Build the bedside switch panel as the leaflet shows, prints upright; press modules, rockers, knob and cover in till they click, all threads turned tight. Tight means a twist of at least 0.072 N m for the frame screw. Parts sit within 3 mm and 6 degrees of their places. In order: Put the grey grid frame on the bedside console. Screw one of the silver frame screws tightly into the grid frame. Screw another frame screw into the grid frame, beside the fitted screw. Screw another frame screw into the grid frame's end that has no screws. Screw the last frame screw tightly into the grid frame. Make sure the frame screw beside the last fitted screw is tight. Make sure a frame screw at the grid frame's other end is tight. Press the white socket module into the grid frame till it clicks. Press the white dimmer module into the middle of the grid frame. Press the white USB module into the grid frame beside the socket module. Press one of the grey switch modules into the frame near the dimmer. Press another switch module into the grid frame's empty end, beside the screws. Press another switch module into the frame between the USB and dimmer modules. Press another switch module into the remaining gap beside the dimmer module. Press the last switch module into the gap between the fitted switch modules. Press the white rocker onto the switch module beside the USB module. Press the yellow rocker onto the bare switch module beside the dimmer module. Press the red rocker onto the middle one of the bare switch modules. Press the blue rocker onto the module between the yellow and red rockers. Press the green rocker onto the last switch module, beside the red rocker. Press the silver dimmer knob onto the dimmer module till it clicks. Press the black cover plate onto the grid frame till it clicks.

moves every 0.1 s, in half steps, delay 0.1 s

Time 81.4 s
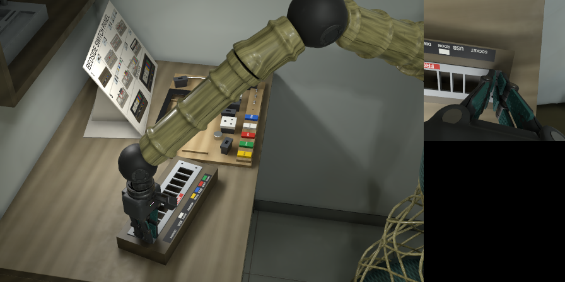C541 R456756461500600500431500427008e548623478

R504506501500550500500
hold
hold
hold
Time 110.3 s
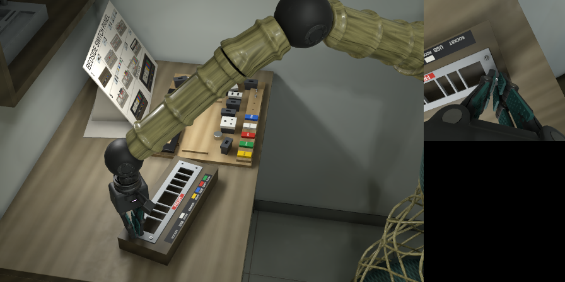C541 R448756465500600500404500472008e543627483

R504502498500572500500
R501502498500546500500
R500502500500520500500
hold
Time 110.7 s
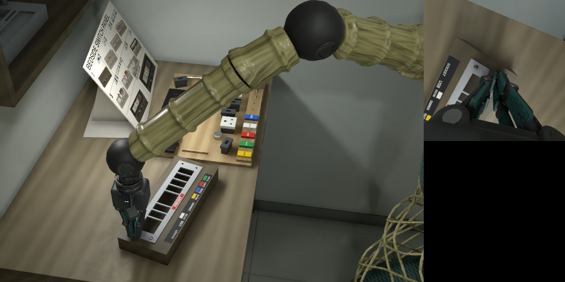C541 R449756466500600500402500519008e546628477

hold
R498502499502500501510
R498502499502500501509
R498502499500498500500
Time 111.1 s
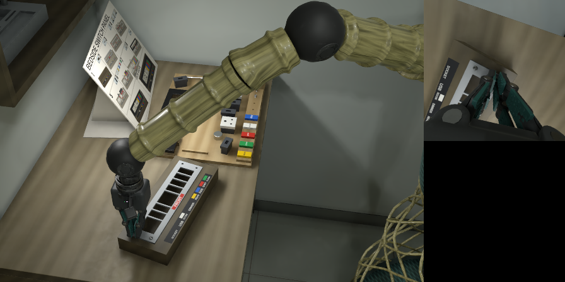C541 R449756465500600500402500520008e546628477

hold
hold
hold
hold
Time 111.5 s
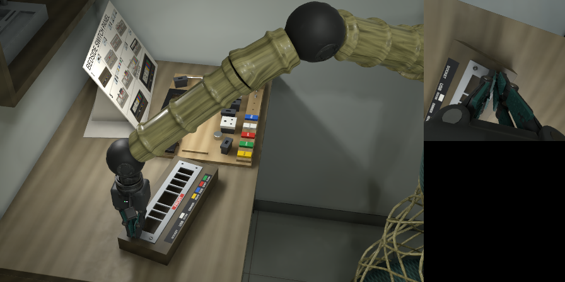C541 R449756465500600500402500520016e546628477

hold
R500502500500492500500
R497498500500454500500
R497492500500414500500
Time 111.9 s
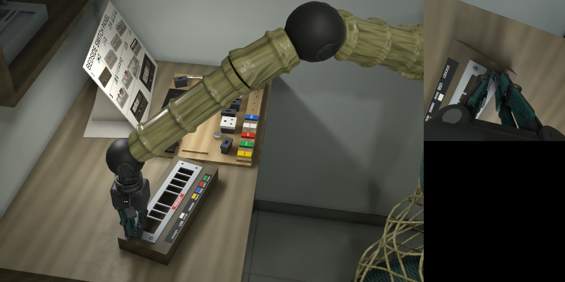C541 R449756465500600500401500513017e545627479

R494490501500398500500
R494492498499394502500
R495498493499394502500
R495500493502396501500
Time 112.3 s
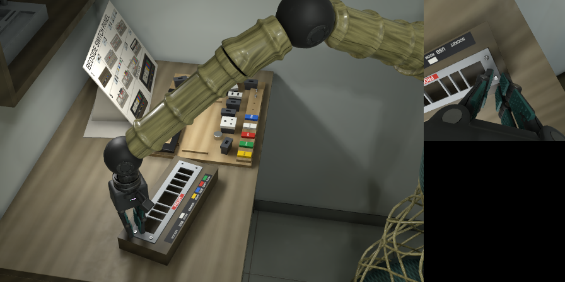C541 R448755465500600500420500440017e541625490

R495500493502396501500
R497500490500396500500
R499500492500394500500
R501500493500394500500
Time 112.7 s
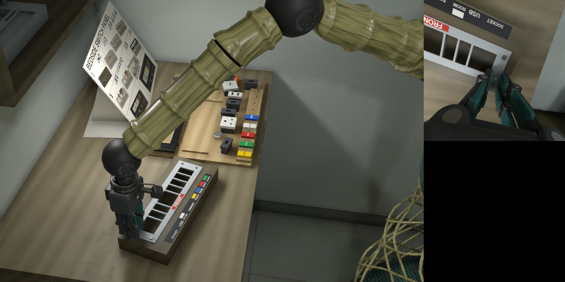C541 R447755464500600500477500403017e537625498

R503498492500394500500e478508557
R505498491500396500500
R505500494500396500500
R505500494500396500500
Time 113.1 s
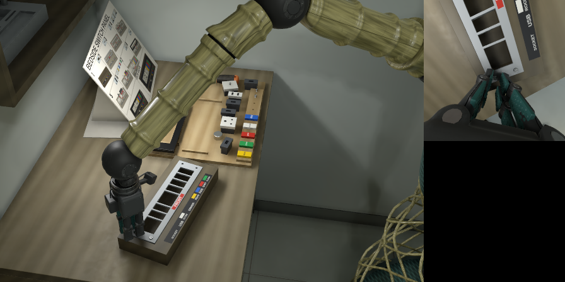C541 R447755462500600500563500422017e532627512

R507500495500394500500
R510500497500396500500
R511500499500396500500
R508500499500396500500
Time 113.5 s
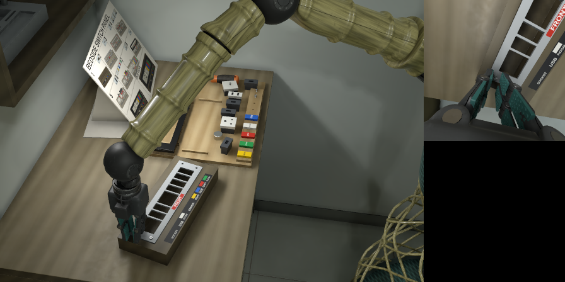C541 R448755461500600500598500481017e530629519

R509500502500396500500
R508502503500396500500e485524552
R508502503500394500500
R506506505500398500500
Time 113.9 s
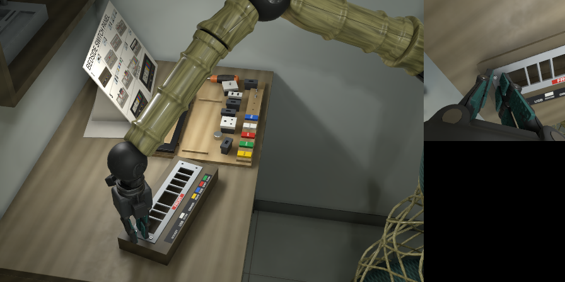C541 R450755461500600500582500558017e527633529

R505506504500418500500
R503504502500442500500
R502502501500470500500
R502500501500490500500
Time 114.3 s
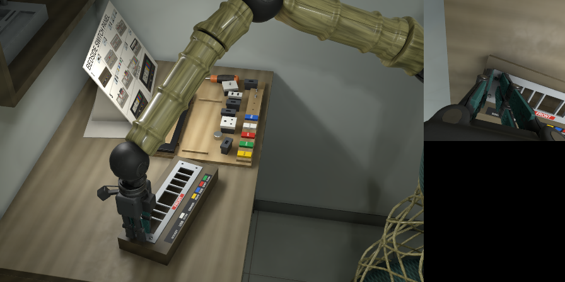C541 R451756462500600500529500596017e525638537

hold
R500500500
hold
R499500502
R498500503
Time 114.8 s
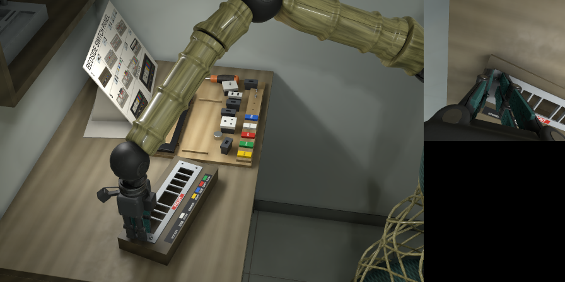C541 R451756462500600500528500596017e525638537

hold
hold
hold
R501500498500500500484
hold
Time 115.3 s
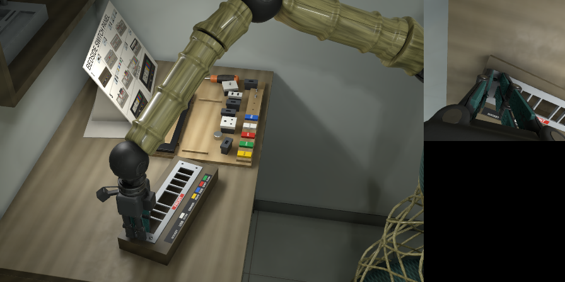C541 R451756463500600500528500596017e524638537

hold
R500500500
R498500499500524500500
R498502496498568499500
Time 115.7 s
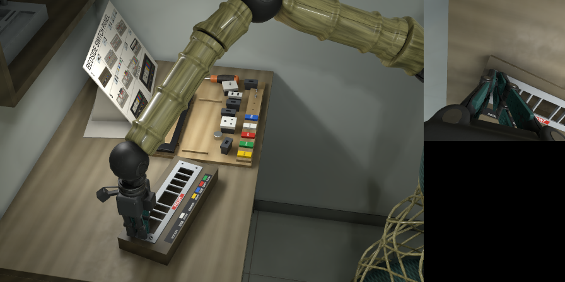C541 R451756463500600500530500595008e525638536

R495502493498596499500e506484467
R495504493500604500500e508484461
R494504495500606500500e511482457
R492504497501606498500
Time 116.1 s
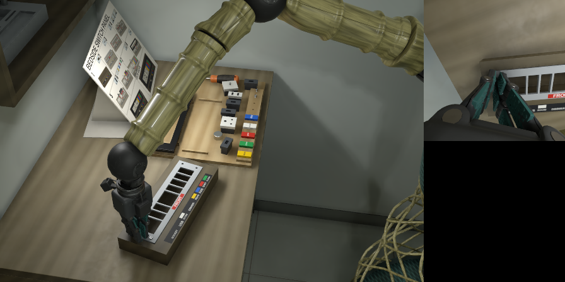C541 R450756462500600499579500561008e526635531

R491504498501606498500
R493504499502606501500
R492504501502606501500
R493504502502606501500
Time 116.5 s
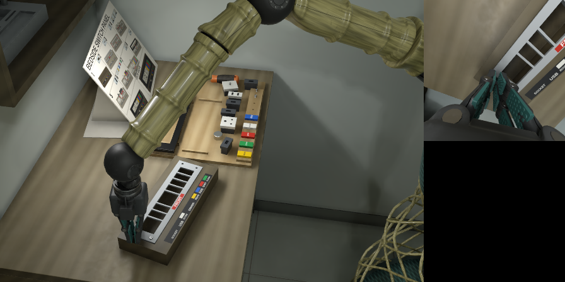C541 R448756461500600499599500485008e529631520

R492504504500604500500
R493504505500606500500
R495504506503606500500e516492454
R497504508503604500500e516494454
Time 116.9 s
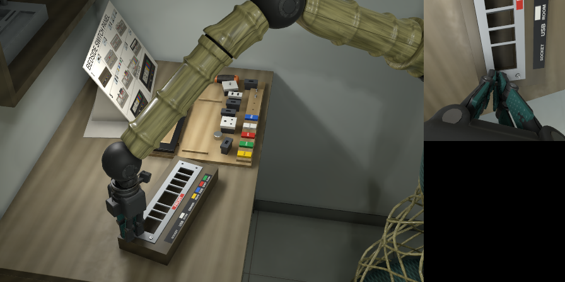C541 R447756462500600499557499418008e532628510

R498502509500604500500
R499502507500606500500
R501502508503606500500
R502502507503606500500
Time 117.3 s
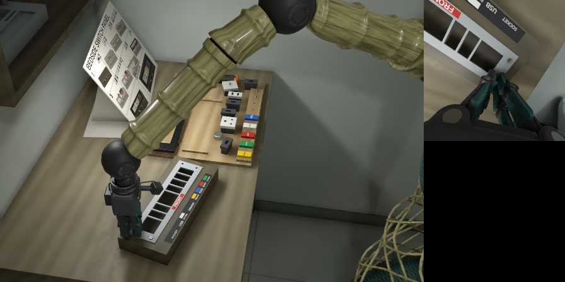C541 R447756464500600499481499402008e536626501

R505502507502606501500
R505502507502604501500
R506502505501604498500
R508502503501606498500
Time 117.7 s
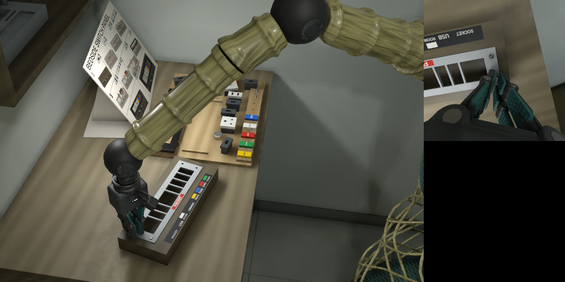C541 R447756465500600500416500445008e541626489

R507502501500594500500
R506502499500572500500
R503500500500544500500
R502500501500520500500
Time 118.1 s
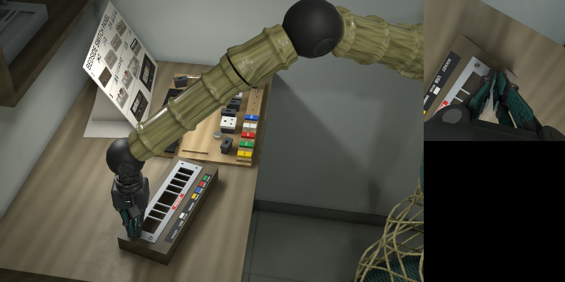C541 R449756466500600500401500515008e546627478

hold
hold
R500500500500498500510
R500500500500498500508
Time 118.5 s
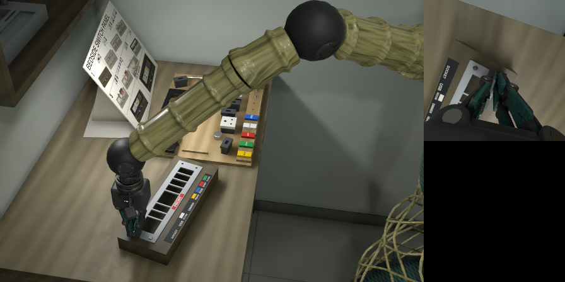C541 R449756466500600500402500520008e546627478

hold
hold
R501500498500492500500
R498496499502456501500
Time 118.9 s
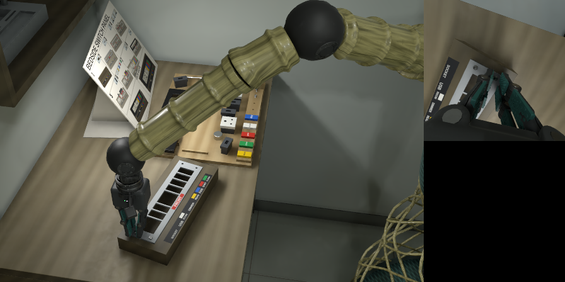C541 R449756466500600500402500519016e546627478

R493492499502416501500
R493492499500398500500
R492494497500394500500
R494498495500394500500
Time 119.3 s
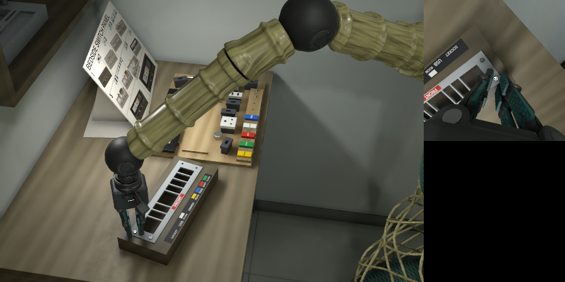C541 R448755466500600500410500457016e542625488

R494498495500396500500
R495500493500396500500
R498500493500396500500
R499500492500394500500
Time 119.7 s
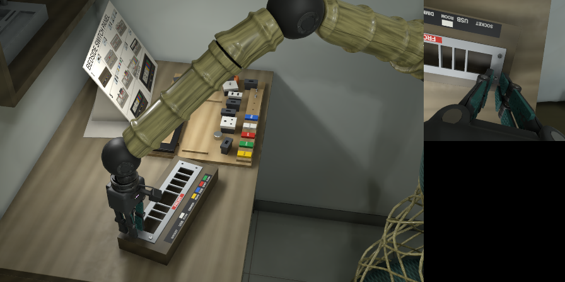C541 R447755464500600500458500409016e538625496

R500498490500394500500e479506555
R503500492500394500500
R504500495500396500500
R505500494499396502500
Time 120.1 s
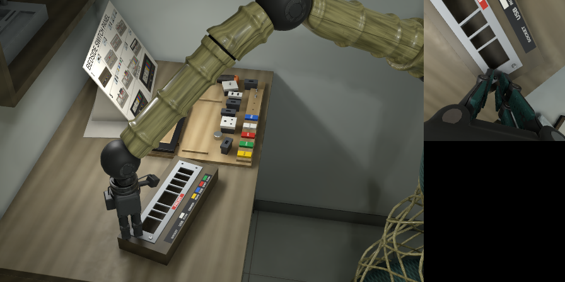C541 R447755462500600500546500411016e533627510

R506498492499396502500
R507498495500394500500
R507500498500396500500
R510502497500396500500
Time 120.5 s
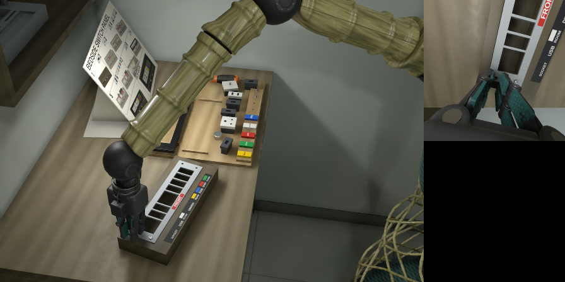C541 R448755461500600500596500472016e530629520

R510502500500394500500
R509500502500394500500e485522552
R508500503500396500500e484524549
R506502505500396500500e487524546
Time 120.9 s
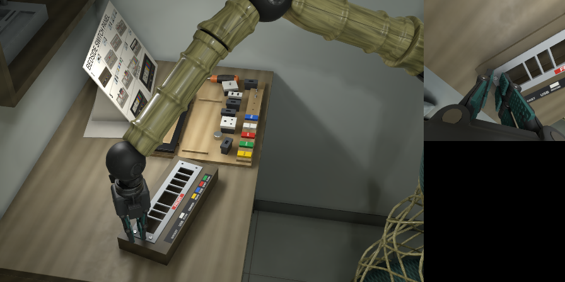C541 R450755461500600500591500541016e527633527

R506506505500398500500e488526541
R505506504500418500500e490524533
R503504502500440500500
R502502501500468500500
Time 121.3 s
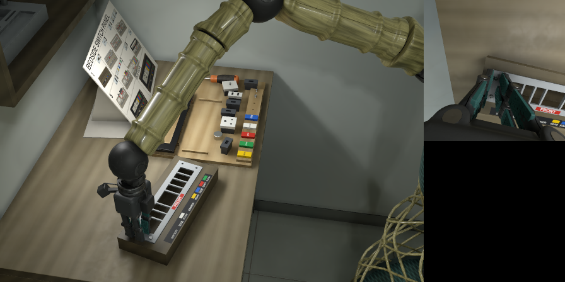C541 R451756462500600500541500591016e525638536

hold
hold
R501500498500500500484
hold
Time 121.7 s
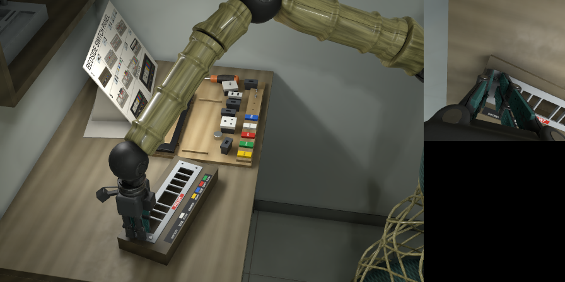C541 R451756463500600500528500596016e524639537

hold
hold
R500500500500508500500
R500502497500546500500
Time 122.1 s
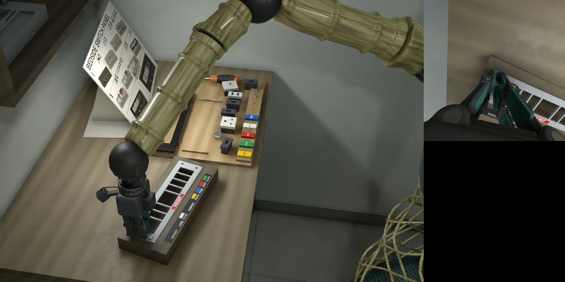C541 R451756463500600500528500596008e524639537

R497504495498584499500
R495504493500600500500
R494504495500606500500
R494504495500606500500e511482457
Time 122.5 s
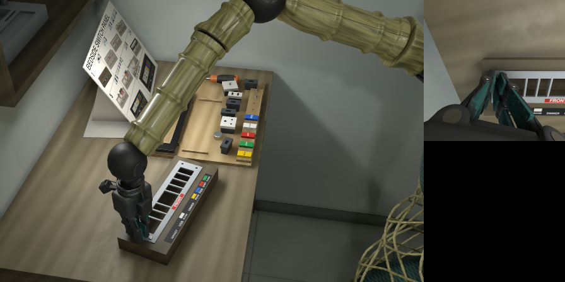C541 R450756462500600499572500569008e526636531

R492504497500604500500e511484457
R493504499500606500500e512484456
R492504501503606500500
R493504502503604500500
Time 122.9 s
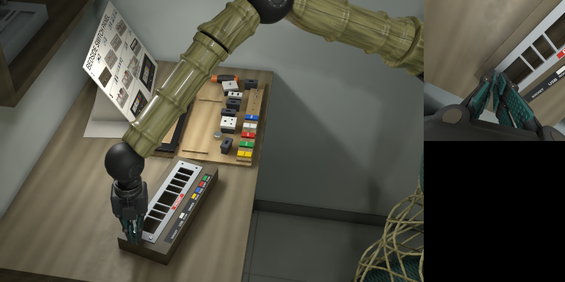C541 R448756461500600499600500495008e528631522

R493504505500606500500
R495504506500604500500
R495504506503604500500
R497504508503606500500
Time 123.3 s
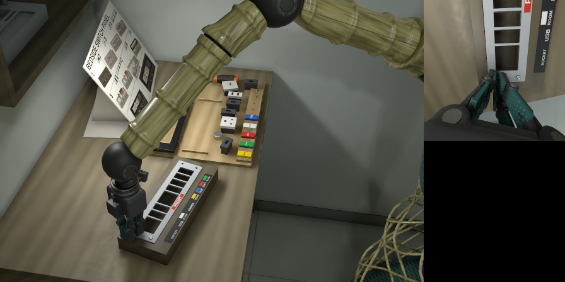C541 R447756462500600499558499419008e532628509

R499504507502606501500
R501504508502606501500
R501504508501606498500
R504504508501606498500
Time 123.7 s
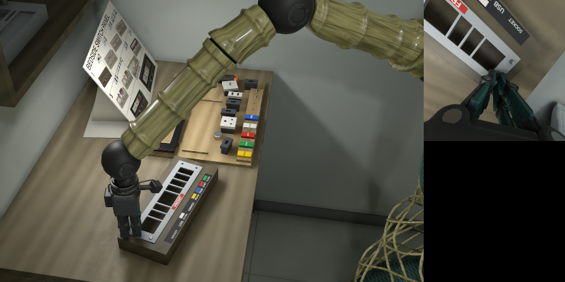C541 R446756464500600499491499400008e536626501

R505504507503604500500e521498450
R506504505503604500500
R508504503501606498500
R508502503500606500500
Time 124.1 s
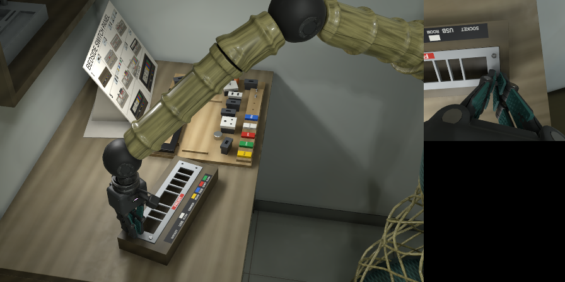C541 R447756465500600500422500437008e540626491

R509502502500602500500
R507502501500584500500
R506502499501558498500
R503500500500532500500
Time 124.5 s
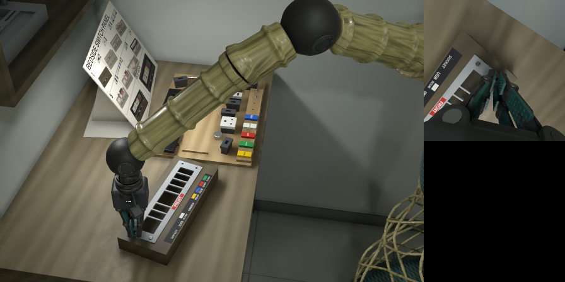C541 R449756466500600500400500505008e545627480

R501500498500510500500
R500500500
hold
R500500500500500500510
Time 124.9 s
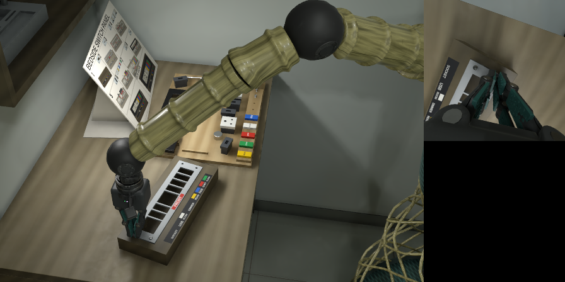C541 R449756466500600500402500519008e546627478

R500500500500500500508
hold
hold
R500500500500492500500
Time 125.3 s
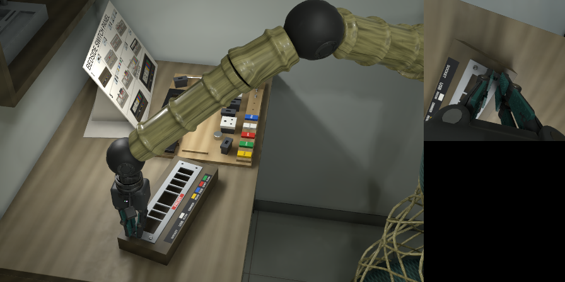C541 R449756466500600500402500520016e546627478

R498498499500456500500
R494492498502416501500
R491492498500398500500
R492494497500394500500
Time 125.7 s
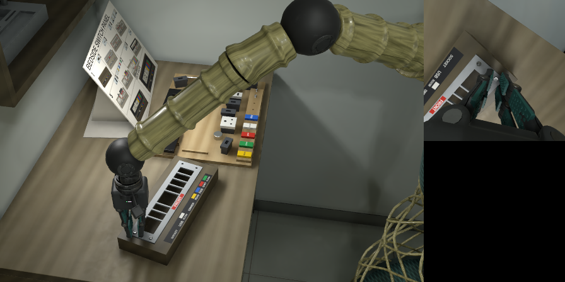C541 R448755465500600501403500477016e543625485

R494498495500394500500
R495498493500396500500
R497500495500396500500
R498500493500396500500
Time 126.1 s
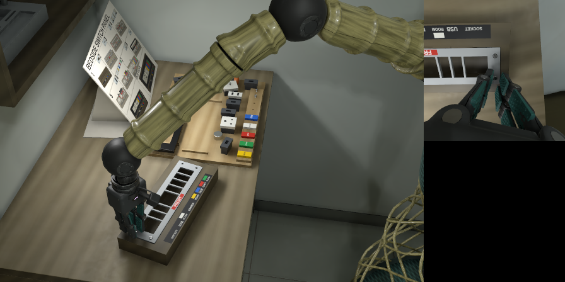C541 R447755464500600501441500419016e539625494

R499500492500396500500
R499498492499396502500
R503500492500396500500
R505500494500396500500
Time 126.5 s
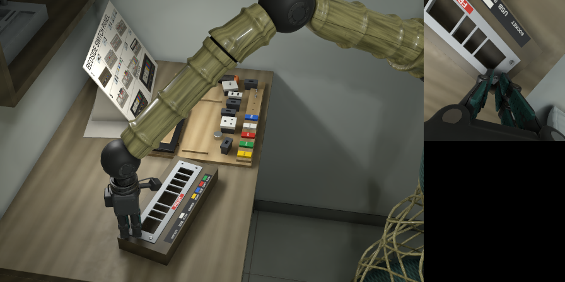C541 R446755463500600500527500404016e534626506

R505500494500396500500e479512555
R505498494500396500500
R507500495500394500500
R508500496500394500500
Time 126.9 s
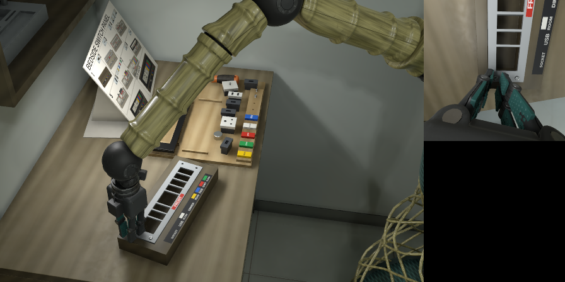C541 R447755461500600500583500444016e531628515

R508500499500396500500
R510500500500396500500
R509500502500396500500
R508500503500394500500
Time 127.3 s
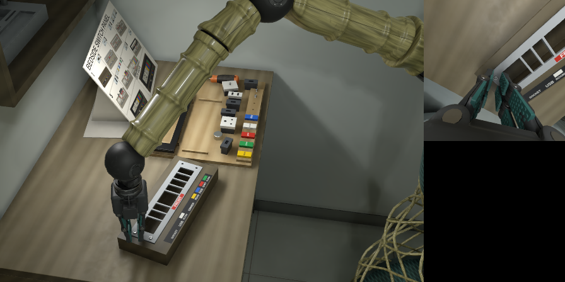C541 R449755461500600500598500521016e528631524

R506504505500394500500e486528550
R506508505500400500500
R503506505498418499500
R503502502498442499500
